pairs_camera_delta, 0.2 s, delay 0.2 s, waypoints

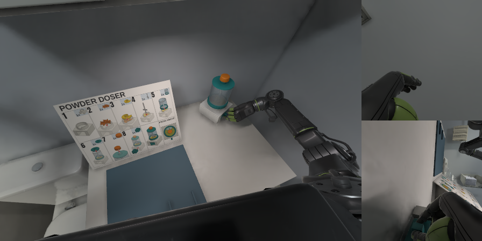R 256 -28 708, -53 -2 85, -70 58 -42, 2, tips 17 34 124, 18 58 126, 6 45 62, -10 43 56, -22 42 51. L -591 -62 134, 40 -82 40, 88 46 7, 96, tips 15 12 123, 21 -106 124, 4 -106 125, -13 -107 122, -28 -104 102. Base. Head -10 53. Camera 1420, 0 -60 -80

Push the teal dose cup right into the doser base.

R: position x=-2 y=-2 z=+1 rotation rx=-0.7 ry=+0.3 rz=+0.5 grip=-2 thumb thumb_x=+2 thumb_y=+18 thumb_z=-6 index index_x=+2 index_y=-18 index_z=-7 middle middle_x=+0 middle_y=-1 middle_z=+0 ring ring_x=+0 ring_y=-1 ring_z=+0 little little_x=+1 little_y=+0 little_z=+0 | L: position x=+1 y=+0 z=-1 rotation rx=+0.0 ry=+0.2 rz=+0.2 | base forward=+0 left=+0 turn_left=+0.0 | head pan=+0.5 tilt=-0.2
